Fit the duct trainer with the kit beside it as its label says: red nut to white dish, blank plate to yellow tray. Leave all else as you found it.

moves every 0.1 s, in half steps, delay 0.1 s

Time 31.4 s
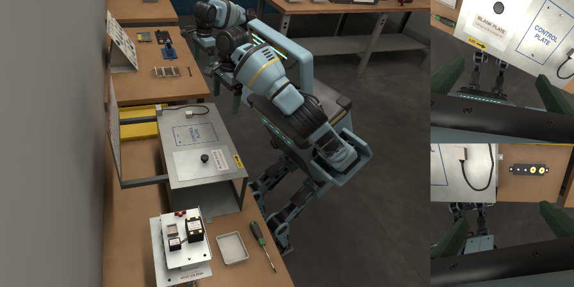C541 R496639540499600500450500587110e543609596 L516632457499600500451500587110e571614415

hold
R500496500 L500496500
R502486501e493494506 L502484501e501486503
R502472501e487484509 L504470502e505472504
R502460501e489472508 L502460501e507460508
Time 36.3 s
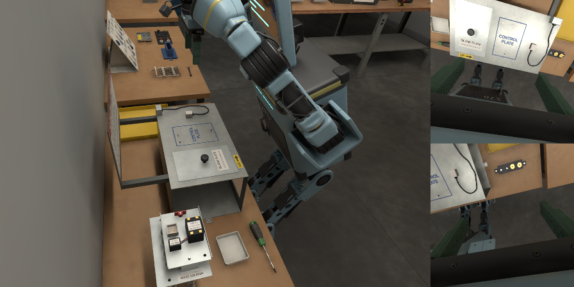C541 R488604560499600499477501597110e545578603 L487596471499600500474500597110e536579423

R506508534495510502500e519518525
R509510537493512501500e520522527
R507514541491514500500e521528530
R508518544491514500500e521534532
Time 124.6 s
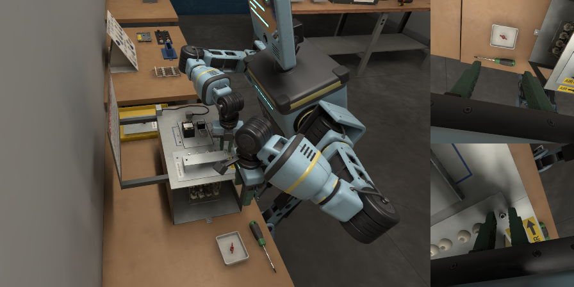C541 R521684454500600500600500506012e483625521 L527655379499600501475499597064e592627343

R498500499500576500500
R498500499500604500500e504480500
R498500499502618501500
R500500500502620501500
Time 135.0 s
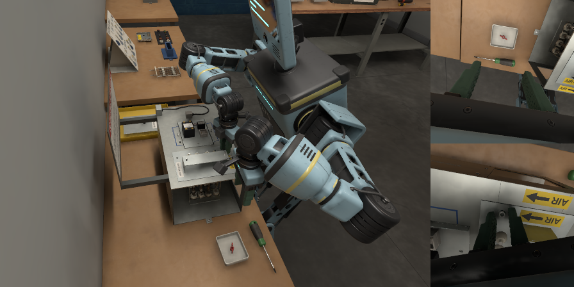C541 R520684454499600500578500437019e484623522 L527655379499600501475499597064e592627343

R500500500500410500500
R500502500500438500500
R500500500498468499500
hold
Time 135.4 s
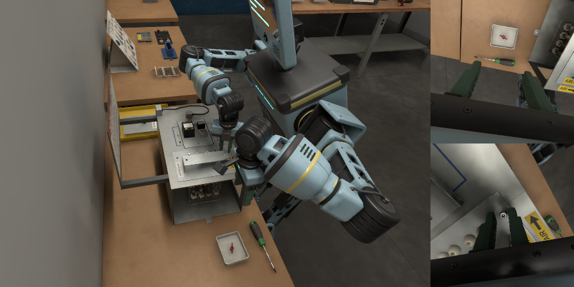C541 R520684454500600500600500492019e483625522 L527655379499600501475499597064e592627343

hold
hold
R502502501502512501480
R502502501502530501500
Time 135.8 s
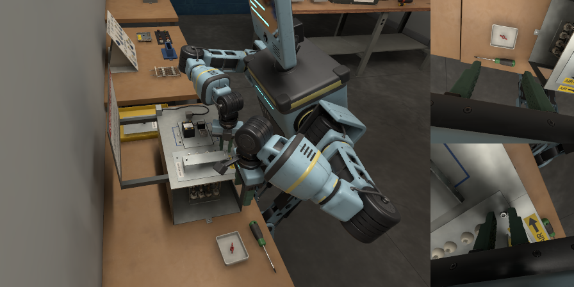C541 R520684454500600499600500492018e483625522 L527655379499600501475499597064e592627343

R502502501502566501500e504484495
R500502500502600501500
R500502500502614501500
R500502500502618501500e505480498
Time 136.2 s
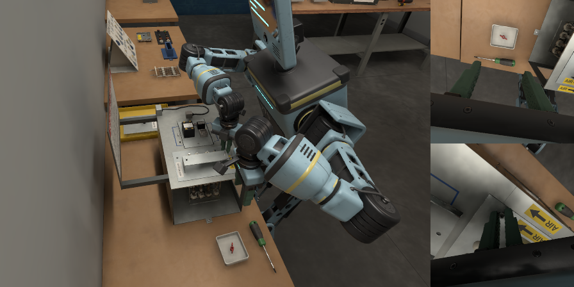C541 R521685454500600500580500440009e484622521 L527655379499600501475499597064e592627343

R500502500500620500500
R500502500502618501500
R500502500502618501500e506478496
R500502500502618501500
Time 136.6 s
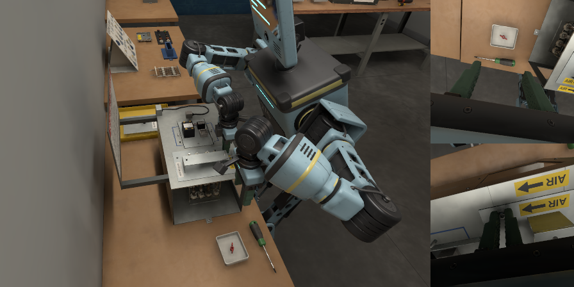C541 R521685454500600500503500400009e485618521 L527655379499600501475499597064e592626343

R501502498502618501500
R501500498502620501500e506480496
R501500498499620502500
R499500497499618502500e511474496
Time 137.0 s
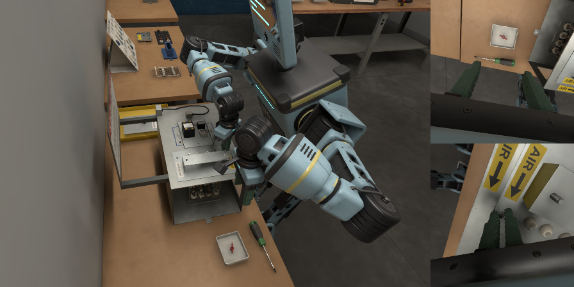C541 R521685454500600501424500435009e486613521 L527655379499600501475499597064e592626343

R499500497500618500500e512468499
R499500497500618500500
R499500497502618501500
R497500496502620501500e517468492
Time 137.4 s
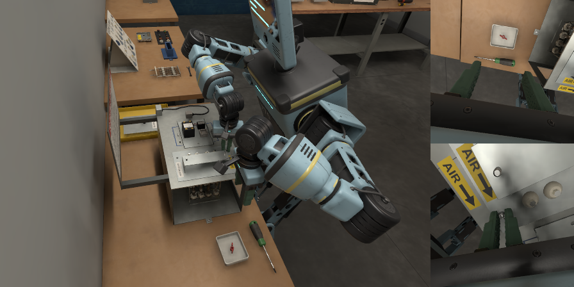C541 R521685454500600500402500518009e489608520 L527655379499600501475499597064e592627343

R497500496499620502500
R497500496498618504500
R496500498501618503500e521464492
R496500498502618501500
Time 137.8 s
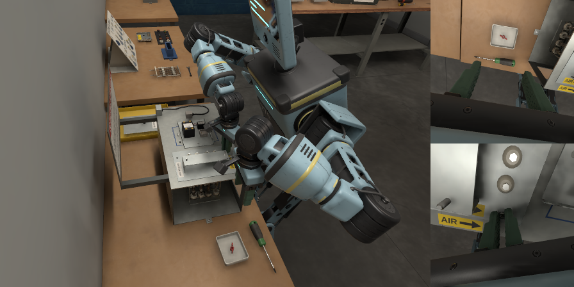C541 R521685454500600500452500588009e492600519 L527655379499600501475499597064e592627343

R495500497501620503500e527460490
R495500497501614503500
R495500497501580503500
R494500499499542502510
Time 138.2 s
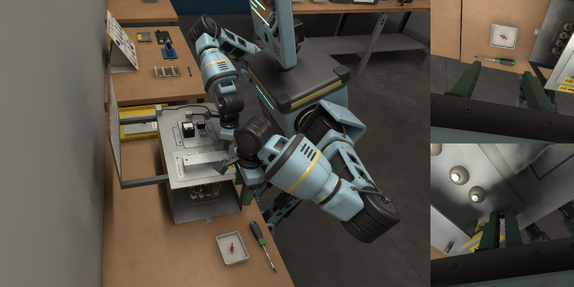C541 R521685454500600500534499594009e497594517 L528655379499600501475499597064e592626343

R496500500499498502500e504494500
R500498500500460500500e495508502
R503498499500422500500
R500500500500394500500e474536508
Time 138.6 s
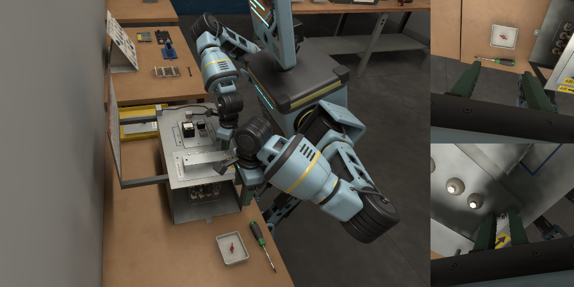C541 R521685454500600500524500597019e495596518 L527655379499600501475499597064e592627343

R499500502500384500500
R500500500500382500500e480532506
R500500500500382500500
R500500500500382500500e484528506
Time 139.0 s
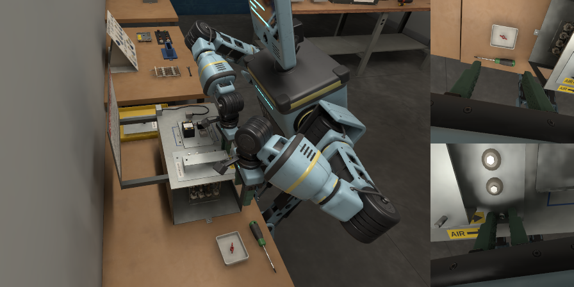C541 R521685454499600500441499581019e491603520 L527655379499600501475499597064e592627343

R500502500499382497500
R500502500499380497500e487528505
R500500500500380500500
R500500500499382502500
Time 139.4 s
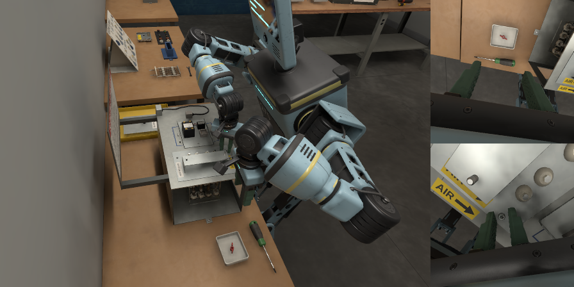C541 R521685454500600500400500504019e488610521 L527655379499600501475499597064e592627343

R501500498500382500500e491524500
R500500500500382500500
R502500501498382499500
R500502500498382499500e491524505
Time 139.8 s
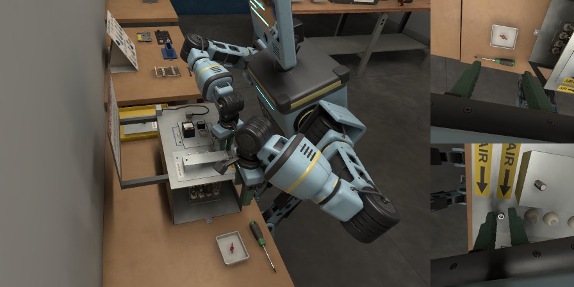C541 R521684454499600500426500433019e486614521 L527655379499600501475499597064e592627343

R500500500500380500500
R500500500500380500500e496518498
R501500498500382500500
R500500500500382500500e495518502
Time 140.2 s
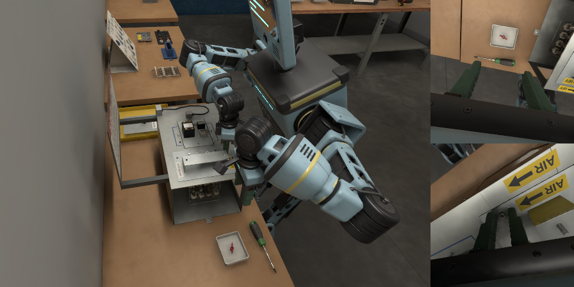C541 R521684454499600500517500402019e484620521 L527655379499600501475499597064e592627343

R502500501499382497500
R500500500498382499500e497514501
R500500500498380499500
R500500500500386500500
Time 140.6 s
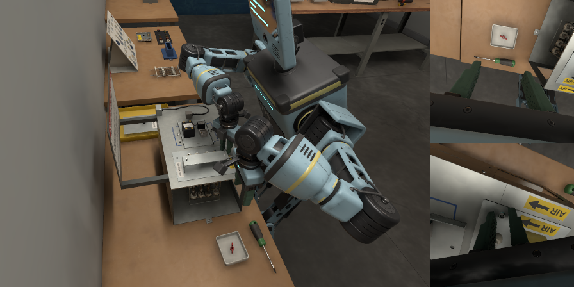C541 R521684454500600500587500451019e484624521 L527655379499600501475499597064e592626343

R500502500500410500500e498510499
R500500500500442500480
R500500500500488500500
R500500500500534500500
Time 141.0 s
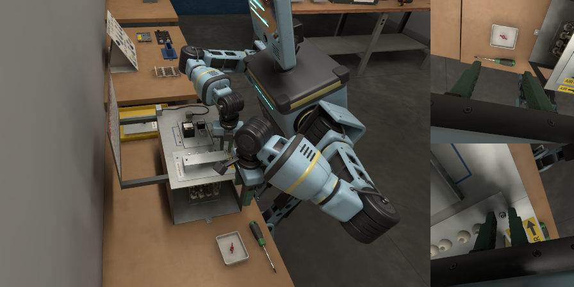C541 R521685454500600500600500506010e483626521 L527655379499600501475499597064e592627343

R498500499500578500500
R498500499500606500500e504480502
R498500499502616501500
R500500500502618501500
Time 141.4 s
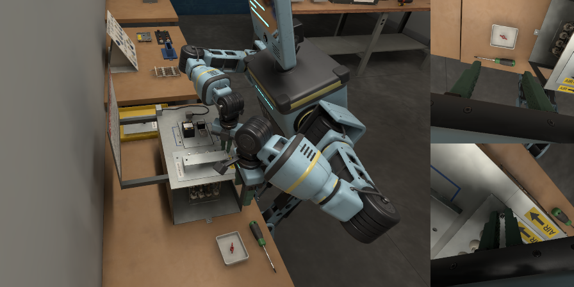C541 R521685454500600500585500447009e484623521 L527655379499600501475499597064e592626343

R500500500501620503500e502484501
R500500500501620503500
R498500499502618501500e504478500
R498500499502618501500
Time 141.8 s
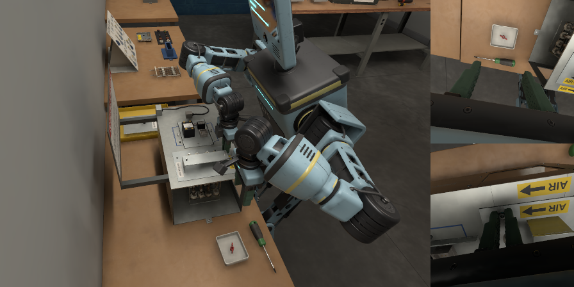C541 R521685454500600500512500401009e485619521 L527655379499600501475499597064e592627343

R498500499502618501500e506474496
R498500499502618501500
R498500499502620501500
R498500499501620503500e511472496
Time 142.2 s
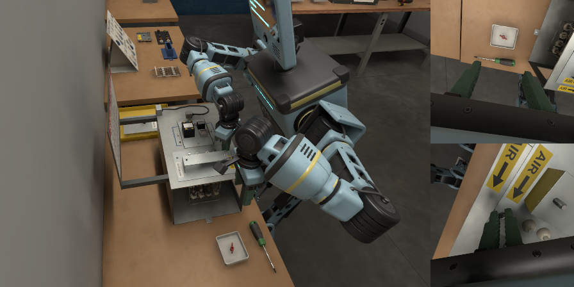C541 R521685454500600500439500421009e486616521 L527655379499600501475499597064e592627343

R499500497499618502500
R499500497500618500500
R498500499500620500500e512470497
R498500499502620501500
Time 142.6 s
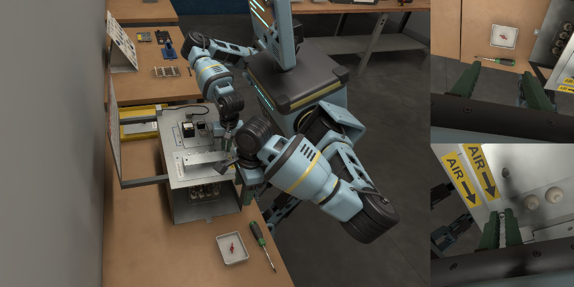C541 R521685454500600500400500509009e488609520 L527655379499600501475499597064e592627343

R496500498502620501500
R496500498500620500500e517466497
R496500498499618502500
R496500498501618503500
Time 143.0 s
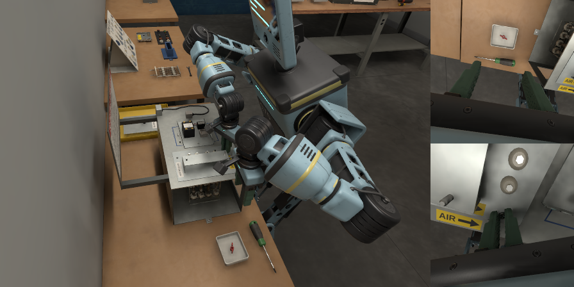C541 R521685454500600500445500584009e492602519 L527655379499600501475499597064e592627343

R496500498502620501500e523464493
R496500498500614500500
R496500498501590503500
R496500498501564503500
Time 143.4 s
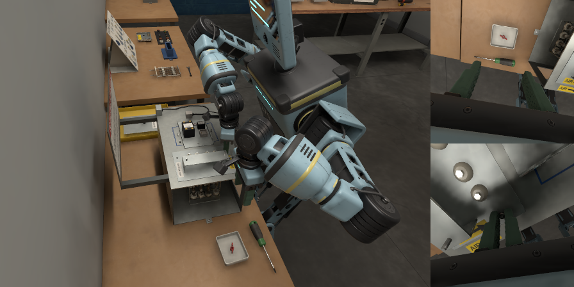C541 R521685454500600500526500596009e496595518 L528655379499600501475499597064e592627343

R496500498500534500500
hold
hold
R500500500500500500500
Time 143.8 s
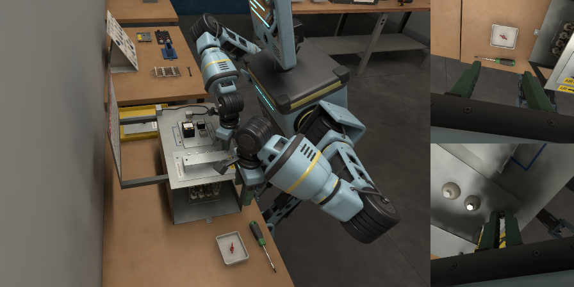C541 R521685454500600500547500588009e497594518 L527655379499600501475499597064e592627343

hold
hold
hold
R498500499500500500510
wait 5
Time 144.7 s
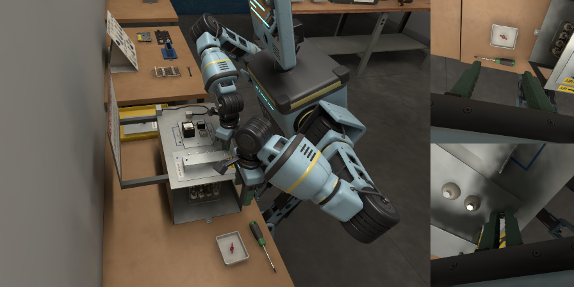C541 R521685454500600500547500588019e497594518 L527655379499600501475499597064e592627343

hold
R500482500
R497456501499498502500
R494430508499496502500
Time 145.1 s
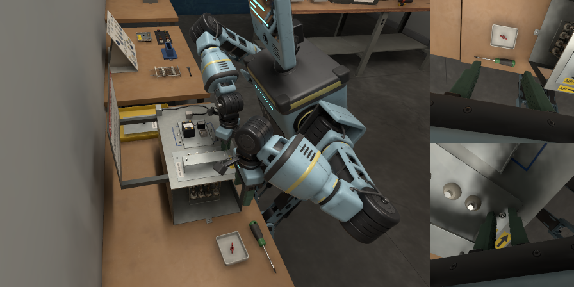C541 R521682454500600500547500588019e497592520 L527655379499600501475499597064e592627343

R493418521500490500500
R481432551501478498500e493476572
R468458582501466498500
R460480605500456500500
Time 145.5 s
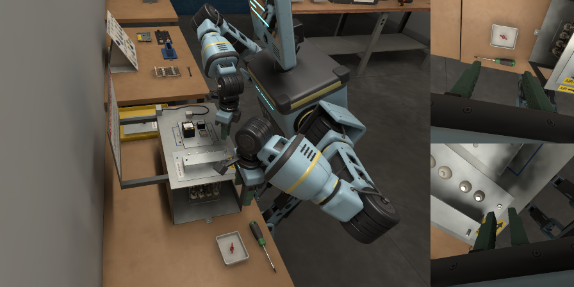C541 R519668460500600500539500592019e497588529 L527655379499600501475499597064e592627343

R456494618500450500500
R454498622500448500500e487530637
R454498622500448500500e499536639
R454498622502448501500e510544639
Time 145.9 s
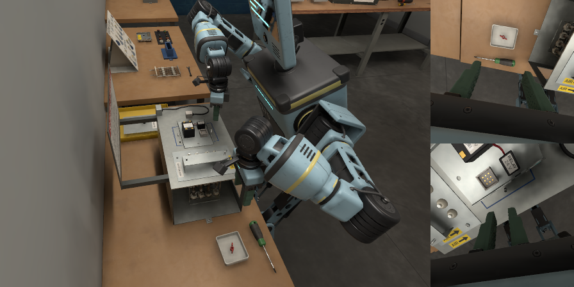C541 R508665487500600499499501600019e492594565 L527655379499600501475499597064e592627343

R454498622502448501500e523552636
R454498622503448499500e535558633
R452498621500448500500e548562624
R452498621500448500500e559564616
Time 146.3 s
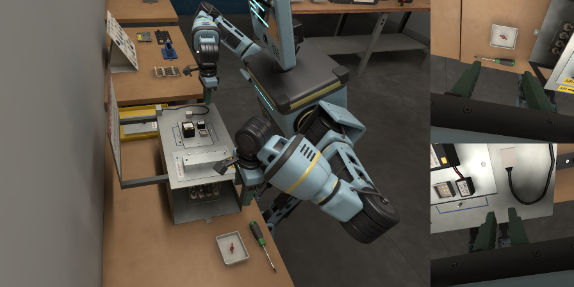C541 R498664514500600499460500592019e500607595 L527655379499600501475499597064e592627343

R453498624502446501500e565564601
R452500621502446501500e568564587
R455504616502448501503e566560571
R460518605502448501500e562556557
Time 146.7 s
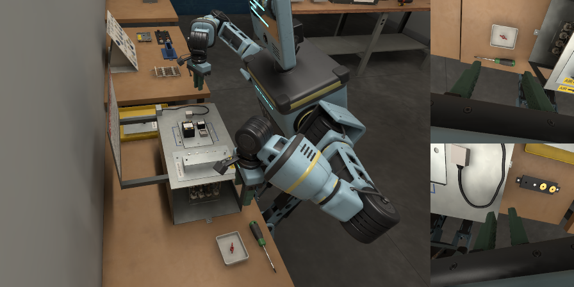C541 R489664537500600499431500573019e511618611 L527655379499600501475499597064e592627343

R464534591502448501500
R470554574502448501500
R476574557500448500500
R484594539500448500500
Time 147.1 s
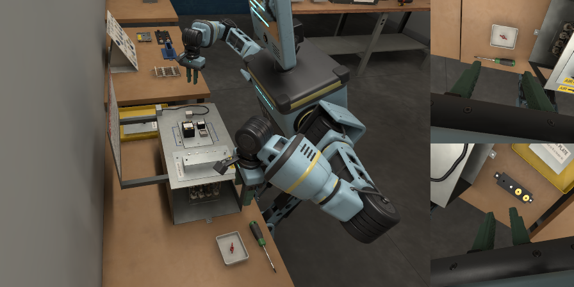C541 R481673559500600500407500536022e525632622 L527655379499600501475499597064e592627343

R492612523502448501500
R496622514501448503500
R498628508499448502500
R499626506500456500500
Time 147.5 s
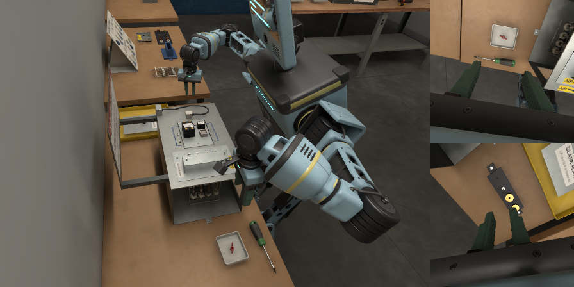C541 R479695563500600500400500502022e527636624 L527655379499600501475499597064e592627343

R500620504500464500500
R501598503499478502500
R502570501499490502500
R500536500
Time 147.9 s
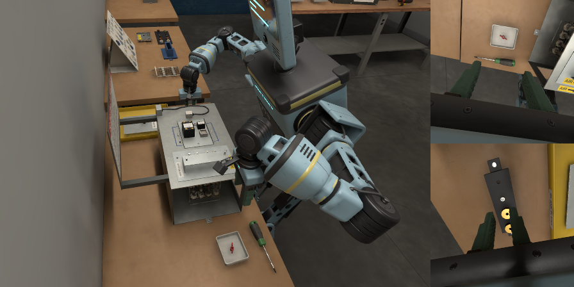C541 R479720564500600500403500476022e524639622 L527655379499600501475499597064e592627343

R500512500
hold
hold
R499526502
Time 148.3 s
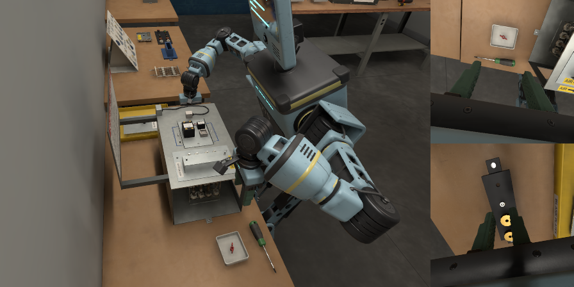C541 R479725564500600500403500474022e522640621 L527655379499600501475499597064e592627343

R499554502
R499558502
R500544500
R500524500
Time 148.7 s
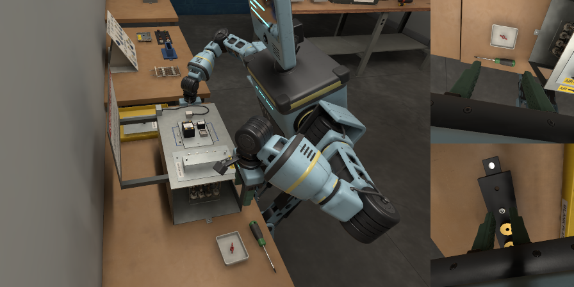C541 R479735565500600500403500474022e519642619 L527655379499600501475499597064e592627343

R500508500
hold
hold
R500500500500500500477
hold
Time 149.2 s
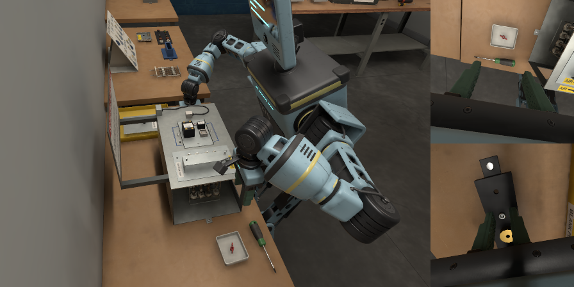C541 R479737565500600500403500474022e518643619 L527655379499600501475499597064e592627343

hold
hold
hold
hold
R500490500
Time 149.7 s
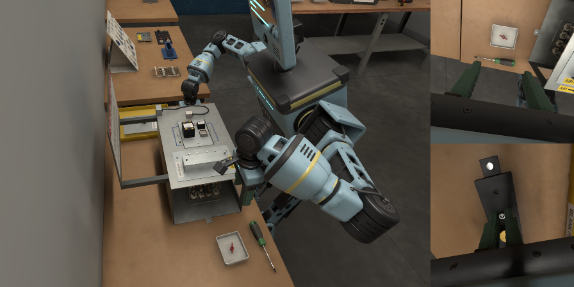C541 R479737565500600500403500474010e518643619 L527655379499600501475499597064e592627343

R500470500
R500448500
R499430497500498500500
R499410497500490500500
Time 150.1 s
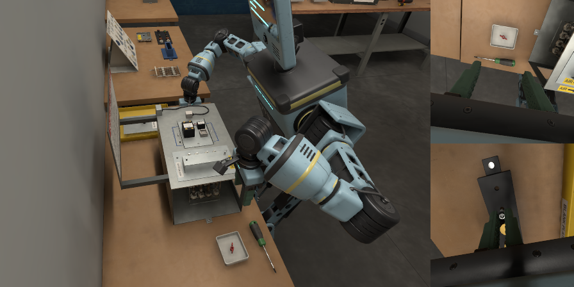C541 R479729565500600500403500474010e522641621 L527655379499600501475499597064e592627343

R499388497500482500500
R499374497501470498500
R500370496501458498500
R501368494500450500500
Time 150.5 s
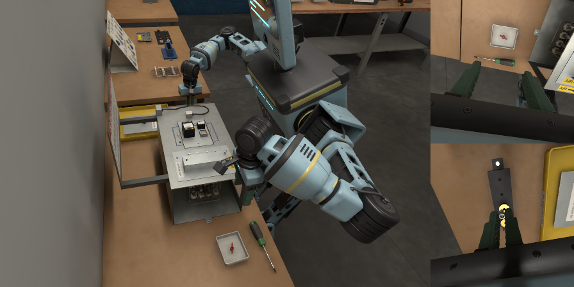C541 R479704564500600500409500458010e528638624 L527655379499600501475499597064e592627343

R500368491500446500500
R499376484501442498500
R497392472499442497500e466466482 Le499500502
R498412453498442499500e456460471
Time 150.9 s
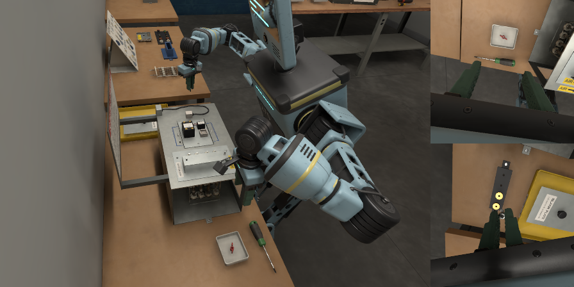C541 R480676562500600500434500425010e524633622 L527655379499600501475499597064e592627343

R498432433500442500500e443456462
R497456412500444500500e432456451
R495476392500444500500e422454435
R495494378500444500500e416458419
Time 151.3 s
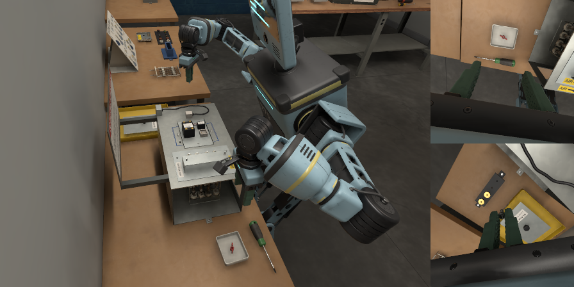C541 R479663546500600500472500404010e510623611 L527655379499600501475499597064e592627343

R494500371498444499500e419464409
R495502370498444499500e422472398
R495504368497442501500e430476390
R495504368497444501500
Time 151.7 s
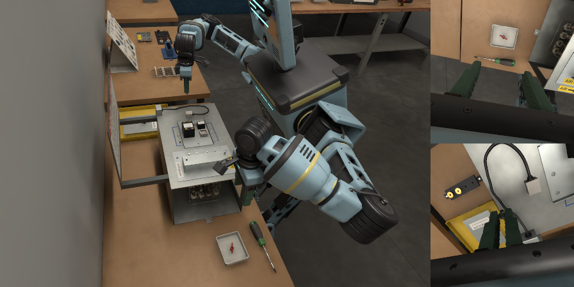C541 R478663517500600501515501401010e493616589 L527655379499600501475499597064e592627343

R495506368498444499500
R494506367498444499500e457494374
R493504369497444501500e469496373
R493502369497444501500e479500374
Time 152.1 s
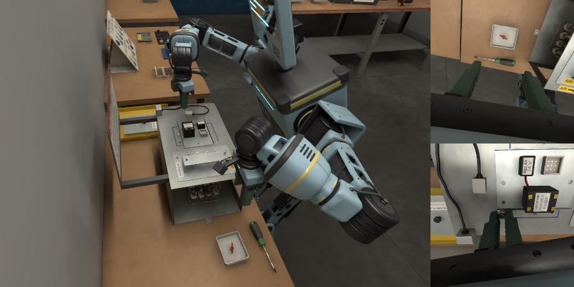C541 R477664488501600501555500416010e483614561 L527655379499600501475499597064e592627343

R494504367497444501500e489506371
R493506369499444502500e499512369
R492504370499444502500e511512373
R493518387497450501500e517520389
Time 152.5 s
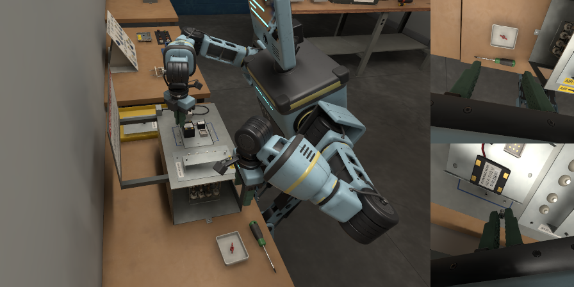C541 R476664463501600501582500443010e482615539 L527655379499600501475499597064e592627343

R495542412497462501500e515528415
R494556446497476501500
R495558478499490502500
R495540496
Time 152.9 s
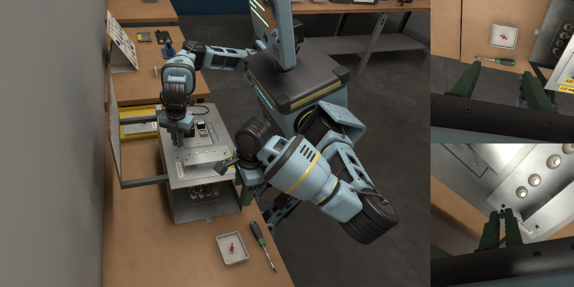C541 R476674443501600500595500470010e485623519 L527655379499600501475499597064e592627343

hold
R499504502
hold
hold
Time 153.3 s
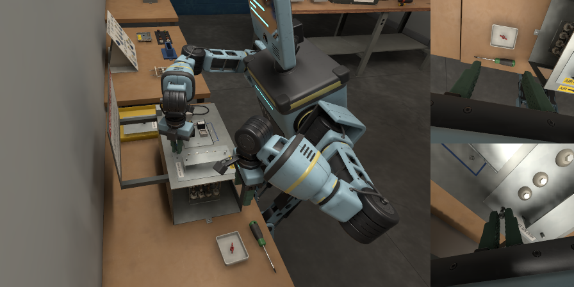C541 R475677443500600500595500470010e484624519 L527655379499600501475499597064e592627343

hold
hold
R499504497
R500508496
R500510496
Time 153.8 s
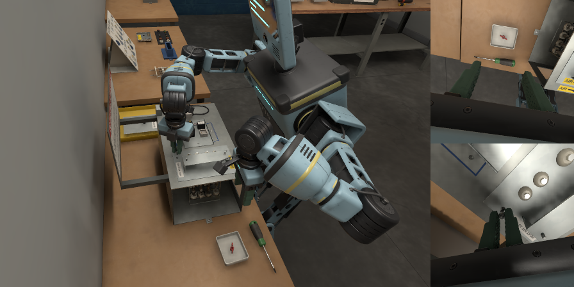C541 R475678442500600500595500470010e484624519 L527655379499600501475499597064e592627343

R500510496
R499512497
R500512500
R500512500
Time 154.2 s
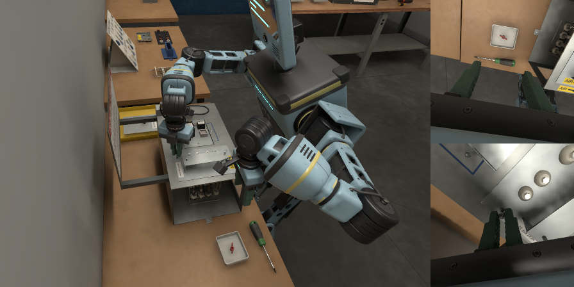C541 R475681442500600500595500470010e484626518 L527655379499600501475499597064e592627343

R500510500
R500510500
R500512500
R500512500
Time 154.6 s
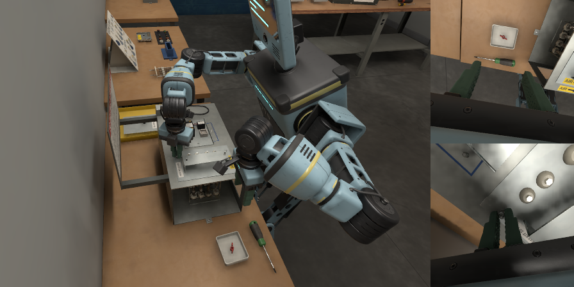C541 R475683442500600500595500470010e484627518 L527655379499600501475499597064e592627343

R500512500
R500508500
R500500500
hold
